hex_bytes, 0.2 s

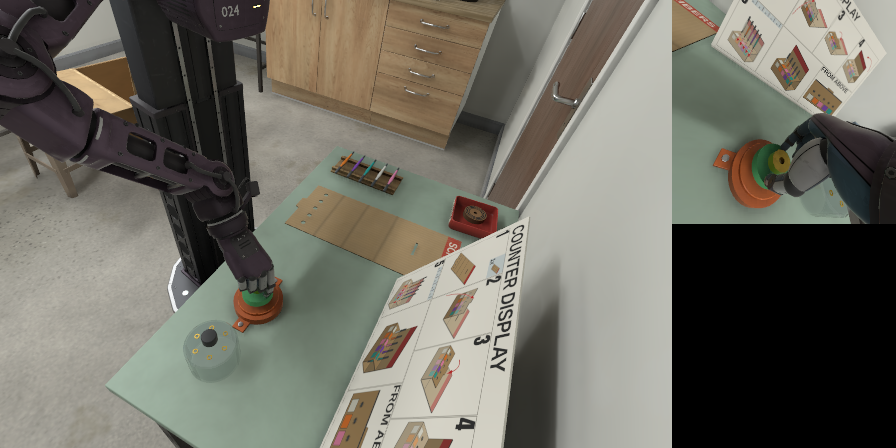R -86 536 380, -1 100 0, 72 1 -69, 22, tips 13 15 104, 12 64 106, 5 37 61, -8 34 54, -18 33 48. Base. Camera 598, 7 70 71, 99 -10 0

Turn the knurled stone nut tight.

7F98037FB7F78042CEBAC800800800800800800800800800800800800800800800800800800
